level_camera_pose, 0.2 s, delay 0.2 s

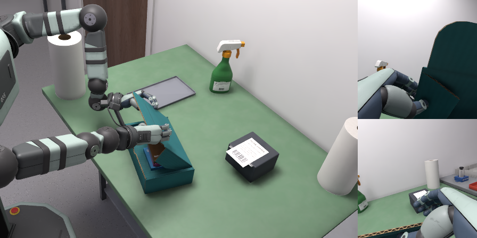R 9 789 849, 19 50 84, 98 -11 -15, 50, tips 13 8 104, 17 70 105, 4 71 105, -11 72 102. L -7 872 1024, 80 24 -55, -58 53 -62, 6, tips 11 -33 103, 18 -48 105, 4 -53 105, -11 -53 101. Base. Camera 1017, 7 66 75, 100 -10 0
R502697462519550584598489485050t500500500i500500500m500500500r500500500 L498718506580524445442553438006t500500500i500500500m500500500r500500500 B500500500

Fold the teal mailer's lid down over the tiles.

R500695463514556582599500483050r500499500 L498718508580525445442553438011t500504500i500496500m500496499r500494500
